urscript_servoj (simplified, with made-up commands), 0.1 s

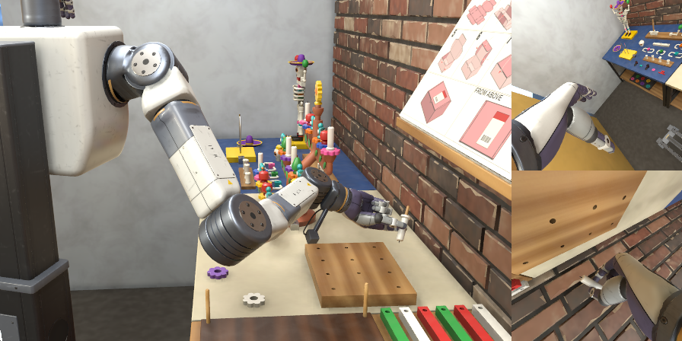R joints -34 34 30 110 -17 -55 -41, 299 -689 132, -11 -99 -12, 85 -2 -53, 2, tips 16 36 124, 17 61 125, 6 45 63, -10 43 56, -22 42 51. L joints 120 54 -78 92 86 -97 37, 549 299 587, 0 0 -100, -100 0 0, 96, tips 15 12 123, 21 -106 124, 4 -106 125, -13 -107 122, -28 -104 102. Torso joints 759. Base. Camera -920 -696 601, 93 26 -28, 27 -96 -1
right: servoj([-0.5998, 0.5874, 0.5196, 1.9285, -0.2933, -0.9582, -0.7170])
right: rq_move(250)
right: set_thumb([0.016, 0.036, 0.124])
right: set_index([0.017, 0.061, 0.125])
right: set_middle([0.006, 0.045, 0.063])
right: set_ring([-0.010, 0.043, 0.056])
right: set_little([-0.022, 0.042, 0.051])
left: servoj([2.0975, 0.9446, -1.3528, 1.5986, 1.5034, -1.6923, 0.6446])
left: rq_move(0)
left: set_thumb([0.015, 0.012, 0.123])
left: set_index([0.021, -0.106, 0.124])
left: set_middle([0.004, -0.106, 0.125])
left: set_ring([-0.013, -0.107, 0.122])
left: set_little([-0.028, -0.104, 0.102])
set_torso([0.759])
set_base([0.000, 0.000, 0.0000])

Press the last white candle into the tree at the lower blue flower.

right: servoj([-0.6859, 0.5798, 0.4520, 2.0088, -0.4917, -0.9423, -0.7796])
right: rq_move(255)
right: set_thumb([0.018, 0.053, 0.118])
right: set_index([0.019, 0.045, 0.119])
right: set_little([-0.021, 0.041, 0.051])
set_base([0.000, 0.000, 0.0003])
